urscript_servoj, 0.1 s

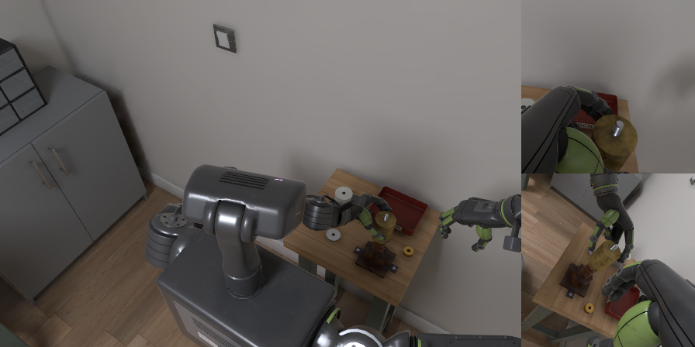R joints 120 64 -116 91 135 -74 -65, 452 -290 268, 1 0 -100, 8 100 0, 52, tips 15 13 124, 24 80 125, 6 81 125, -10 40 66, -22 39 60. L joints 61 18 -77 118 15 -78 126, 460 -107 186, 21 -72 -66, -96 -29 0, 72, tips 15 -3 124, 23 -90 125, 6 -90 125, -10 -40 66, -22 -39 60. Torso joints 443. Base. Camera -241 -273 1146, 52 42 -74, 57 -82 -7
servoj([2.0985, 1.1158, -2.0188, 1.5915, 2.3647, -1.2853, -1.1403]) # right
rq_move(116) # right
set_thumb([0.015, 0.013, 0.124]) # right
set_index([0.024, 0.080, 0.125]) # right
set_middle([0.006, 0.081, 0.125]) # right
set_ring([-0.010, 0.040, 0.066]) # right
set_little([-0.022, 0.039, 0.060]) # right
servoj([1.0680, 0.3165, -1.3401, 2.0576, 0.2621, -1.3658, 2.1909]) # left
rq_move(65) # left
set_thumb([0.015, -0.003, 0.124]) # left
set_index([0.023, -0.090, 0.125]) # left
set_middle([0.006, -0.090, 0.125]) # left
set_ring([-0.010, -0.040, 0.066]) # left
set_little([-0.022, -0.039, 0.060]) # left
set_torso([0.443])
set_base([0.000, 0.000, 0.0000])

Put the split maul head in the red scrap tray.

servoj([2.0979, 1.1157, -2.0189, 1.5907, 2.3651, -1.2853, -1.1411]) # right
set_thumb([0.015, 0.014, 0.124]) # right
set_index([0.024, 0.081, 0.125]) # right
set_little([-0.021, 0.039, 0.060]) # right
servoj([1.0666, 0.3183, -1.3403, 2.0577, 0.2611, -1.3635, 2.1907]) # left
set_thumb([0.015, -0.004, 0.124]) # left
set_index([0.023, -0.089, 0.125]) # left
